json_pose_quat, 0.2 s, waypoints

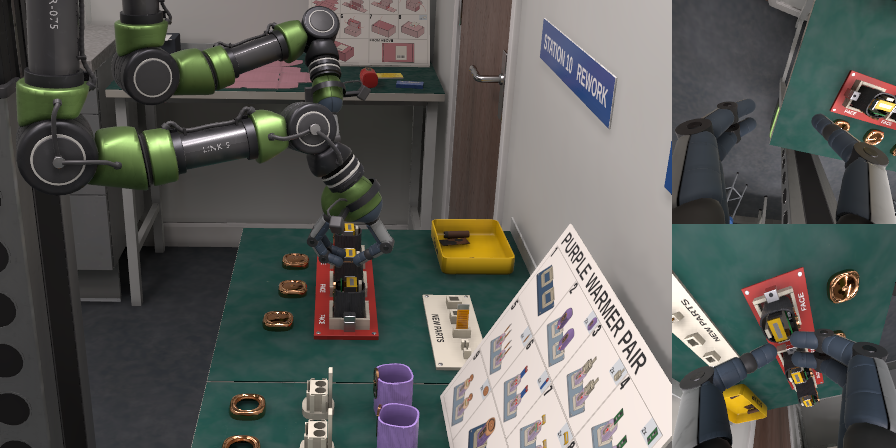R 430 -103 106, -2 16 -99, -98 20 5, 13, tips 0 -16 129, 12 14 130, -12 14 130. L 394 296 152, 4 -2 -100, 21 -98 3, 62, tips 0 40 146, 12 -39 147, -12 -38 147. Base. Camera 410 -1377 706, 0 92 -39, 100 1 1
{"right": {"position": [0.430, -0.103, 0.106], "rotation": [0.042, -0.629, 0.773, 0.069], "gripper": 0.013, "thumb": [0.000, -0.016, 0.129], "index": [0.012, 0.014, 0.130], "middle": [-0.012, 0.014, 0.130]}, "left": {"position": [0.394, 0.296, 0.152], "rotation": [0.012, 0.994, 0.106, 0.019], "gripper": 0.062, "thumb": [0.000, 0.040, 0.146], "index": [0.012, -0.039, 0.147], "middle": [-0.012, -0.038, 0.147]}, "base": [0.000, 0.000, 0.000]}

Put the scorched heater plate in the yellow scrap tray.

{"right": {"position": [0.433, -0.116, 0.098], "rotation": [0.052, -0.623, 0.777, 0.069], "thumb": [0.000, -0.015, 0.129], "index": [0.012, 0.015, 0.130], "middle": [-0.012, 0.015, 0.130]}}
